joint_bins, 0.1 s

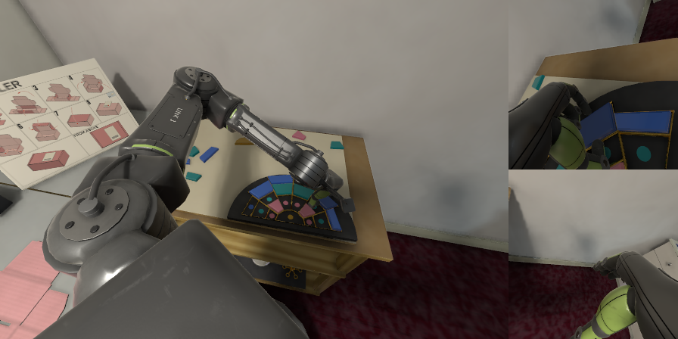R joints 76 42 -47 107 -123 103 -132, 520 -206 256, 0 0 -100, 100 0 0, 96, tips 15 -12 123, 21 106 124, 4 106 125, -13 107 122, -28 104 102. L joints 91 45 -112 121 40 -61 83, 453 132 29, -1 1 -100, -98 20 1, 26, tips 16 -19 107, 17 -73 108, 6 -45 62, -10 -43 56, -22 -42 51. Torso joints 312. Base. Head 44 49. Camera 78 54 538, 47 46 -75, 70 -72 0

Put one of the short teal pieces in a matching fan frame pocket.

128 128 128 128 128 128 128 255 128 128 128 128 128 128 128 128 128 128 128 128 128 128 128 130 129 129 129 130 127 127 65 128 127 128 128 128 128 128 129 130 128 129 129 128 127 127 128 128 128 128 128 128
